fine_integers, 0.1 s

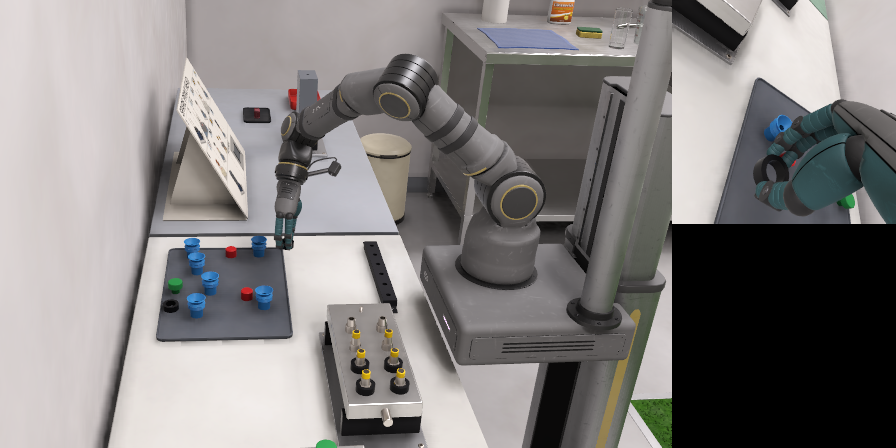R 433 -149 95, 1 0 -100, 37 93 0, 21, tips 12 22 104, 20 55 105, 6 56 105. Base. Camera 546 1198 812, -14 -88 -45, -99 13 5
43271,-14858,9463,5905,30782,-46,2064,1239,2213,10435,2050,5451,10532,557,5623,10476,0,0,0

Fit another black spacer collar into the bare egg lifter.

40699,-8627,12213,2931,31314,29,538,1536,4050,9844,1918,4529,10246,489,4776,10179,-17,5,0
